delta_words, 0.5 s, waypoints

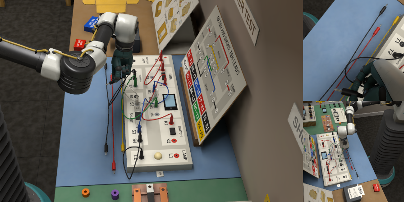R -98 986 1109, -6 71 -70, -14 69 71, 1, tips 16 35 106, 20 56 107, 6 45 63, -10 43 56, -22 42 51. Base. Camera 1131, 2 69 72, 100 -3 0

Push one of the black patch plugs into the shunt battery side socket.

R right 48 down 7 away 28 tipaway 4 cw 21 tipright 27 close 1t502509496i501492496m500500500r500500500l501500500
